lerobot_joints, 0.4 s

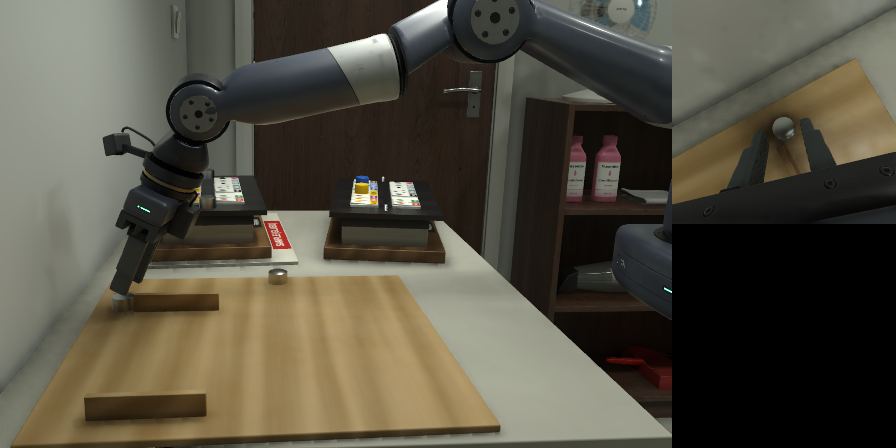R joints -2 79 24 -6 54 16, 823 9 47, 40 -8 -91, -20 -98 0, 37. Torso joints 504. Base. Camera 664 823 308, -11 -97 -23, -99 10 2
{"j1.pos": -2.1, "j2.pos": 79.1, "j3.pos": 23.8, "j4.pos": -6.4, "j5.pos": 53.8, "j6.pos": 16.3, "grip.pos": 33, "t1.pos": 503.6, "forward.pos": 0.0, "left.pos": 0.0, "turn_left.pos": 0.0}

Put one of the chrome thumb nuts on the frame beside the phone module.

{"j1.pos": -2.0, "j2.pos": 83.3, "j3.pos": 18.5, "j4.pos": -6.3, "j5.pos": 54.9, "j6.pos": 16.0, "grip.pos": 33, "t1.pos": 503.6, "forward.pos": -0.1, "left.pos": 0.1, "turn_left.pos": 0.0}
